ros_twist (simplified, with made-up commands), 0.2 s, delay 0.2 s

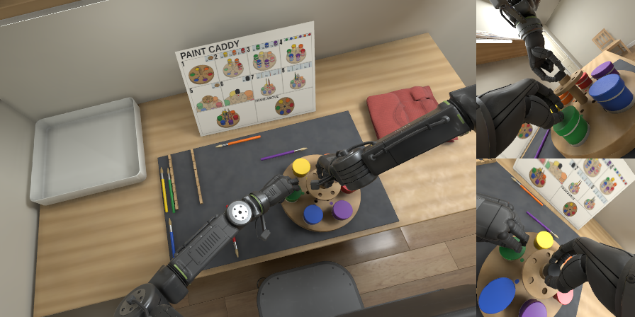R 408 -67 133, -26 2 -96, 96 -7 -26, 20, tips 12 22 104, 20 54 104, 5 57 104, -8 34 53, -18 33 48. L 416 17 84, 22 -53 -82, -31 76 -58, 3, tips 13 -33 103, 20 -48 105, 5 -48 105, -8 -34 55, -18 -33 50. Base. Camera 195 154 894, 40 0 -91, -22 -97 -9

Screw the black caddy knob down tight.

right_twist: {linear: {x: 0.001, y: 0.002, z: -0.004}, angular: {x: 0.00, y: -0.01, z: -1.27}}
right_gripper: {position: 0.003}
right_thumb: {thumb_x: 0.005, thumb_y: -0.001, thumb_z: 0.000}
right_index: {index_x: 0.000, index_y: 0.000, index_z: 0.000}
right_middle: {middle_x: 0.000, middle_y: 0.000, middle_z: 0.000}
right_ring: {ring_x: 0.000, ring_y: 0.000, ring_z: -0.006}
right_little: {little_x: -0.002, little_y: 0.000, little_z: -0.006}
left_twist: {linear: {x: 0.000, y: 0.000, z: 0.000}, angular: {x: 0.00, y: 0.00, z: 0.00}}
left_gripper: {position: 0.028}
left_thumb: {thumb_x: 0.000, thumb_y: 0.000, thumb_z: 0.000}
left_index: {index_x: 0.000, index_y: 0.000, index_z: 0.000}
left_middle: {middle_x: 0.000, middle_y: 0.000, middle_z: 0.000}
left_ring: {ring_x: 0.000, ring_y: 0.000, ring_z: 0.000}
left_little: {little_x: 0.000, little_y: 0.000, little_z: 0.000}
cmd_vel: {linear: {x: 0.000, y: 0.000}, angular: {z: 0.00}}
